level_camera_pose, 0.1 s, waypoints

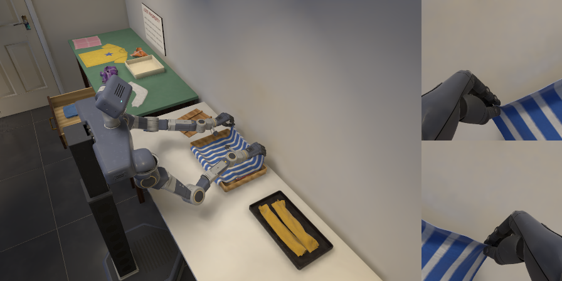R 299 1218 1283, 62 69 36, 60 -72 35, 0, tips 15 38 125, 21 51 126, 4 49 125, -13 47 122, -28 49 109. L 147 1217 1547, 62 70 36, -60 72 -35, 0, tips 15 -37 126, 22 -49 125, 4 -49 126, -12 -47 122, -28 -49 110. Base. Camera 2159, 0 66 75, 100 0 0
R575804571562569536560428535000t500500500i500500500m500500500r500500500l500500500 L537804637562570536440572465000t500500500i500500500m500500500r500500500l500500500 B500500500

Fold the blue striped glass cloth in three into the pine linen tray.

R571805569562569536560428535001t502521492i499488495m501495497r500501500 L533805635561571535438570464000t502479492i498511495m500507496r500499500l501500500
